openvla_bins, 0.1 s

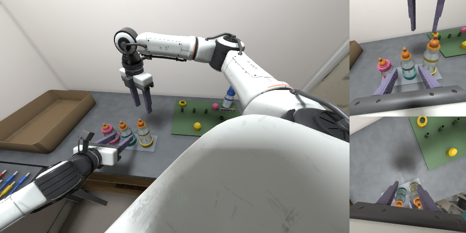R -143 -44 533, -1 70 72, 79 44 -42, 66. L -235 94 516, 9 -18 98, 99 8 -8, 72. Base. Head -47 45. Camera 524, 0 -70 -71

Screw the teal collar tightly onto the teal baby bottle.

146 129 133 128 127 127 132 128 128 128 128 128 128 143 128 128 128 128 128
